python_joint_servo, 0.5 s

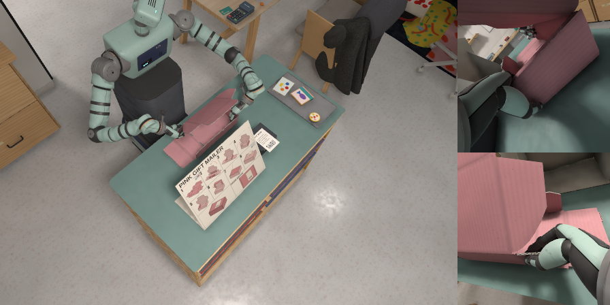R joints 35 48 -10 123 94 -85 108, 487 -127 879, -17 85 -50, 90 -7 -43, 0, tips 11 34 104, 18 41 105, 4 49 104. L joints 67 37 -27 69 124 -101 -26, 602 118 836, -5 -15 -99, -3 99 -15, 4, tips 13 -36 103, 18 -52 104, 3 -53 104. Torso joints 152. Base. Camera 1184 -609 2239, -29 36 -89, 71 70 5
right.servo_j([0.604, 0.837, -0.183, 2.141, 1.647, -1.489, 1.877])
right.gripper.move(0.000)
right.move_thumb(0.011, 0.034, 0.104)
right.move_index(0.018, 0.041, 0.105)
right.move_middle(0.004, 0.049, 0.104)
left.servo_j([1.174, 0.643, -0.474, 1.203, 2.158, -1.760, -0.451])
left.gripper.move(0.004)
left.move_thumb(0.013, -0.036, 0.103)
left.move_index(0.018, -0.052, 0.104)
left.move_middle(0.003, -0.053, 0.104)
torso.move(0.152)
base.move(0.000, 0.000, 0.000)

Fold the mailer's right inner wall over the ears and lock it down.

right.servo_j([0.610, 0.826, -0.194, 2.141, 1.618, -1.486, 1.899])
right.move_thumb(0.024, 0.060, 0.090)
right.move_index(0.016, 0.029, 0.099)
right.move_middle(0.004, 0.037, 0.098)
left.servo_j([1.200, 0.623, -0.473, 1.136, 2.171, -1.782, -0.499])
left.gripper.move(0.000)
left.move_thumb(0.017, -0.060, 0.089)
left.move_index(0.017, -0.037, 0.098)
left.move_middle(0.003, -0.049, 0.102)
